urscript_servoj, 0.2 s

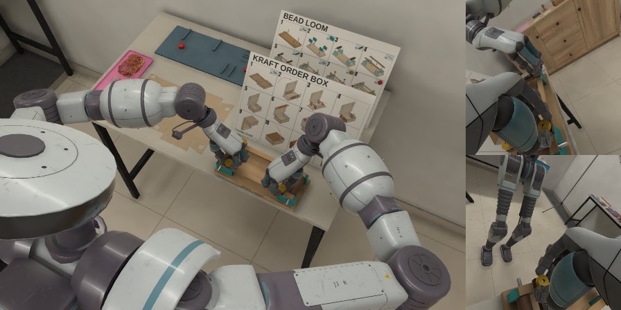R joints 76 52 -75 101 108 -84 -92, 542 -199 900, 0 0 -100, -71 71 0, 16, tips 21 40 153, 34 76 154, 9 76 154. L joints 67 40 -69 111 76 -60 -25, 550 -7 899, -1 0 -100, -7 100 0, 15, tips 21 -40 153, 34 -76 155, 9 -75 154. Torso joints 525. Base. Camera -41 -398 2068, 45 28 -85, 47 -88 -5
servoj([1.3206, 0.9067, -1.3163, 1.7598, 1.8773, -1.4597, -1.6019]) # right
rq_move(220) # right
set_thumb([0.021, 0.040, 0.153]) # right
set_index([0.034, 0.076, 0.154]) # right
set_middle([0.009, 0.076, 0.154]) # right
servoj([1.1748, 0.7034, -1.2109, 1.9451, 1.3240, -1.0541, -0.4290]) # left
rq_move(222) # left
set_thumb([0.021, -0.040, 0.153]) # left
set_index([0.034, -0.076, 0.155]) # left
set_middle([0.009, -0.075, 0.154]) # left
set_torso([0.525])
set_base([0.000, 0.000, 0.0000])

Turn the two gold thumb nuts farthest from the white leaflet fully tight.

servoj([1.3147, 0.9159, -1.3117, 1.7671, 1.8770, -1.4397, -1.5766]) # right
rq_move(255) # right
set_thumb([0.023, 0.057, 0.147]) # right
set_index([0.033, 0.068, 0.152]) # right
set_middle([0.008, 0.069, 0.151]) # right
servoj([1.1799, 0.6973, -1.2132, 1.9340, 1.3496, -1.0628, -0.4718]) # left
rq_move(254) # left
set_thumb([0.023, -0.056, 0.148]) # left
set_index([0.032, -0.067, 0.152]) # left
set_middle([0.009, -0.069, 0.151]) # left
set_base([0.000, 0.000, 0.0001])
